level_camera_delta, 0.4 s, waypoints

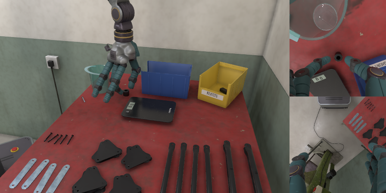R -412 147 290, 0 100 0, 85 0 53, 202, tips 0 -119 232, 37 116 235, 0 116 235, -37 116 235. L -90 517 1014, 0 100 1, 62 -1 79, 47, tips 0 39 231, 37 -164 206, 0 -37 235, -37 -163 208. Camera 564, 0 49 87, 100 -1 0

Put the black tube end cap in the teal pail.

R500500500500500500500 L498515500500500500501t500500500i500500500m500500500r500498499
